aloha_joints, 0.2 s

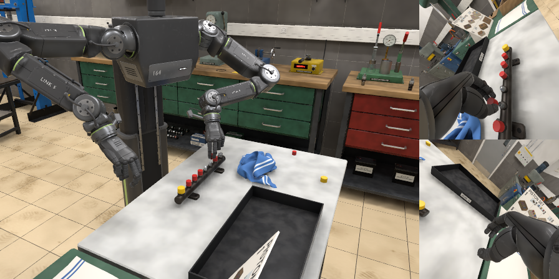R joints 2 99 -34 125 50 -27 43, 401 -362 176, 0 -1 -100, 97 25 -1, 31, tips 13 18 105, 20 61 105, 5 61 106, -8 34 55, -18 33 50. L joints 51 38 -104 133 6 -73 75, 310 26 87, 0 0 -100, -84 54 -1, 11, tips 13 -27 104, 20 -50 105, 5 -52 105, -8 -36 47, -19 -35 43. Torso joints 817. Base. Camera 1074 -710 603, -66 63 -40, 69 73 1
[0.894, 0.664, -1.817, 2.314, 0.098, -1.274, 1.307, 0.14, 0.013, -0.027, 0.104, 0.020, -0.050, 0.105, 0.005, -0.052, 0.105, -0.008, -0.036, 0.047, -0.019, -0.035, 0.043, 0.029, 1.734, -0.590, 2.183, 0.865, -0.464, 0.755, 0.38, 0.013, 0.018, 0.105, 0.020, 0.061, 0.105, 0.005, 0.061, 0.106, -0.008, 0.034, 0.055, -0.018, 0.033, 0.050, 0.817, 0.000, 0.000, 0.000]

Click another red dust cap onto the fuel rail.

[0.894, 0.665, -1.817, 2.314, 0.098, -1.272, 1.306, 0.00, 0.014, -0.034, 0.103, 0.019, -0.047, 0.105, 0.005, -0.048, 0.104, -0.008, -0.035, 0.048, -0.018, -0.035, 0.043, 0.028, 1.734, -0.590, 2.183, 0.865, -0.463, 0.755, 0.38, 0.013, 0.018, 0.105, 0.020, 0.061, 0.105, 0.005, 0.061, 0.106, -0.008, 0.034, 0.055, -0.018, 0.033, 0.050, 0.817, 0.000, 0.000, 0.000]
